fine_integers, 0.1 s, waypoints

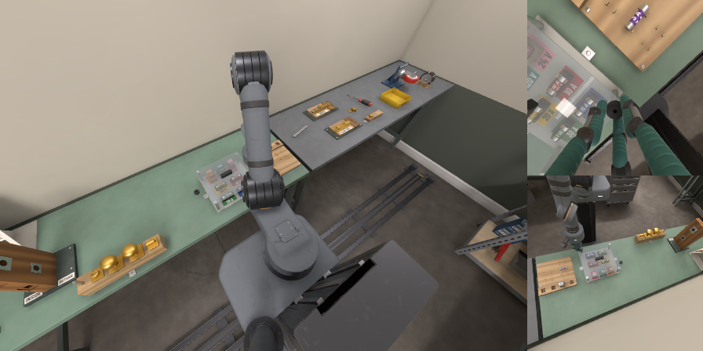R 438 -123 94, 0 0 -100, -8 -100 0, 26. Base. Camera -1 129 840, 47 -32 -82, -56 -83 0
43753,-12311,9411,31362,-1254,-48,2602,0,0,0

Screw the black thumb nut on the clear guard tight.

43876,-12388,9508,31341,-1247,3,2272,3,-30,-3
